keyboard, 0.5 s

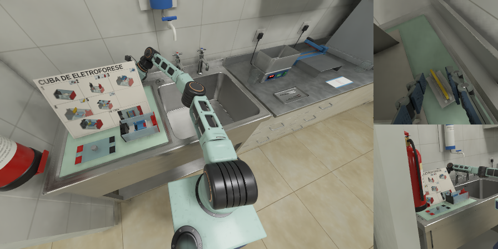R -399 507 662, -77 63 -13, -16 0 99, 40. Base. Camera 582, 0 81 58, 100 0 0

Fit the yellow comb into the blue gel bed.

> a2 s1
